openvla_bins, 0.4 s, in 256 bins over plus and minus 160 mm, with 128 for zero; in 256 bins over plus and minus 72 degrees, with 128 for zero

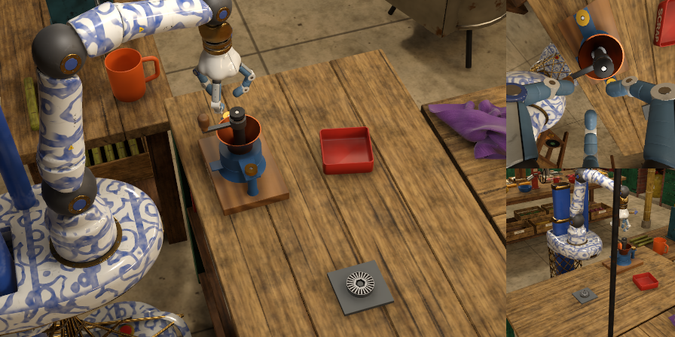R -65 -151 1817, 5 67 74, 77 44 -46, 45, tips 0 -32 135, 26 15 132, -26 15 132. Base. Camera 2295, -5 -67 -74

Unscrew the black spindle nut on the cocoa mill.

134 128 135 132 174 178 68 128 127 127 125 127 128 131 127 128 128 128 128
